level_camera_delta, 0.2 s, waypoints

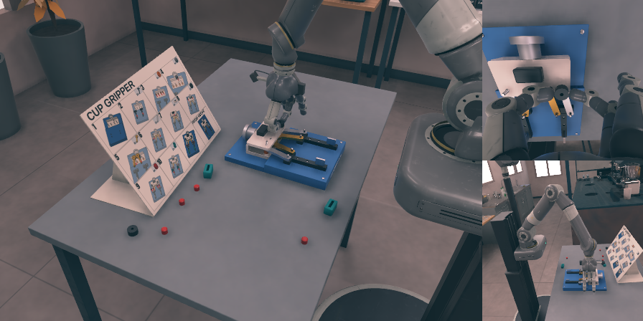R 122 683 1059, 0 100 1, 50 -1 86, 25, tips 0 -27 158, 30 106 171, 0 22 160, -30 106 171. Base. Camera 750, 0 61 79, 100 0 0

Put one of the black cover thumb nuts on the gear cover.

R498501500500477500505t500498500i500506496m500503500r500506496 B500500500
